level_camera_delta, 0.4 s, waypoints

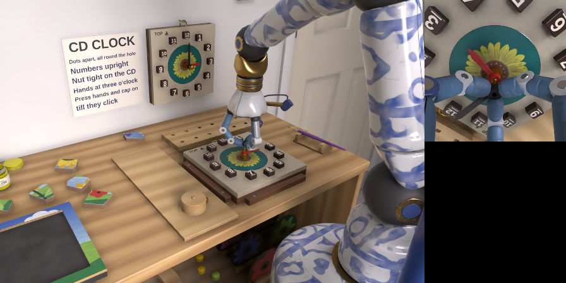R 91 424 797, 0 100 0, -61 0 -79, 10, tips 0 -14 132, 11 6 131, -11 6 132. Base. Camera 489, 1 46 89, 100 -3 0

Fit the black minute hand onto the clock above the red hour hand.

R499511500500499500490t500503498i495497497m506496496 B500500500
